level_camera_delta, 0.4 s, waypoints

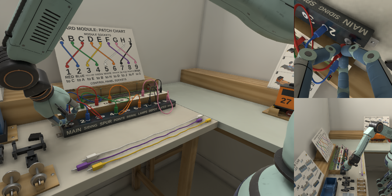R -257 261 528, 8 76 64, -92 31 -26, 5, tips 0 -13 146, 5 2 146, -11 8 146. Base. Camera 326, 1 33 94, 100 -4 0

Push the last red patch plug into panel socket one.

R501507500500500500495t499510495i500499499m510489493 B500500500
